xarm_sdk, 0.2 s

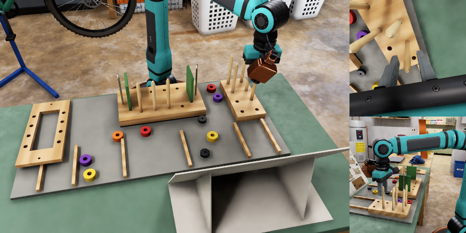R 485 338 138, 0 0 -100, 0 100 0, 34. Camera 1290 29 749, -72 2 -70, 4 100 -1
arm.set_servo_cartesian([485.1, 338.3, 137.5, -180.0, 0.2, -179.9])
arm.set_gripper_position(263)

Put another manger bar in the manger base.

arm.set_servo_cartesian([484.8, 337.8, 137.2, -180.0, 0.2, -179.9])
arm.set_gripper_position(0)
